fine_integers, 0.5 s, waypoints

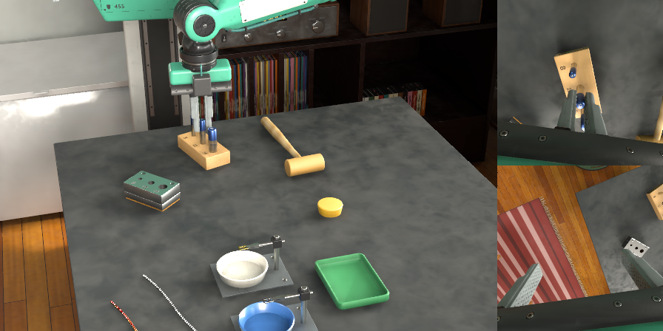R 567 -207 337, 0 0 -100, 0 100 0, 110. L 552 90 67, 0 0 -100, -6 100 0, 11. Camera 1962 69 764, -87 7 -49, 9 100 -2
56731,-20749,33696,-22,-31398,-2,11000,55206,8989,6712,985,-31392,48,1111

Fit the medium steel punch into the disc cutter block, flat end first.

56760,-20825,33723,-15,-31404,12,11000,60016,6562,11712,1004,-31365,1202,0
